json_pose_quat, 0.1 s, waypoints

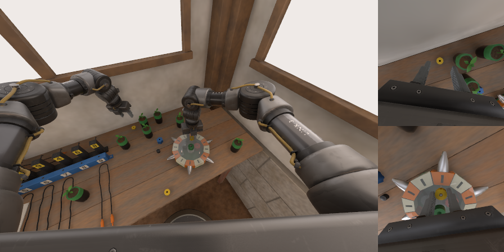R 553 -39 908, 0 0 -100, 19 -98 0, 28. L 701 358 963, 24 -2 -97, -11 -99 0, 50. Base. Head -3 50. Camera 127 -3 1523, 64 -3 -77, -5 -100 0
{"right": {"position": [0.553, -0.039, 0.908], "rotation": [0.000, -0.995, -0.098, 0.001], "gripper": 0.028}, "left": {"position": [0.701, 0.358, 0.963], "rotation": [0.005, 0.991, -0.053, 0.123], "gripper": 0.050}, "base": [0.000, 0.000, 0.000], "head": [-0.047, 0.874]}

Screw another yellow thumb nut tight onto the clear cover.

{"right": {"position": [0.552, -0.039, 0.908], "rotation": [0.000, -0.986, -0.164, 0.001], "gripper": 0.038}, "left": {"position": [0.700, 0.357, 0.963], "rotation": [0.005, 0.991, -0.055, 0.121]}, "head": [-0.046, 0.873]}
